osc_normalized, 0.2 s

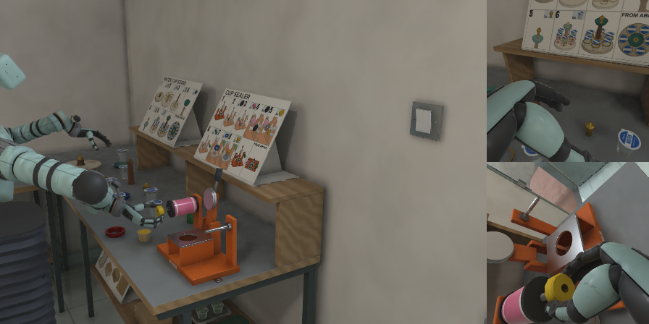R 497 -321 148, 100 0 0, -1 -79 -61, 31, tips 13 16 104, 18 60 105, 3 59 105. L 490 264 253, 46 -54 -70, -77 -64 0, 76, tips 13 5 104, 18 -83 106, 3 -84 105. Base. Camera -50 -1712 731, 51 82 -27, 85 -53 0

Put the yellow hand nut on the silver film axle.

[0.015, 0.002, 0.004, 0.000, 0.000, 0.000, 0.61, 0.000, 0.000, 0.000, 0.000, 0.000, 0.000, 0.000, 0.000, 0.000, 0.000, 0.000, 0.000, 0.000, 0.000, 0.000, -0.90, 0.000, 0.000, 0.000, 0.000, 0.000, 0.000, 0.000, 0.000, 0.000, 0.000, 0.000, 0.000]
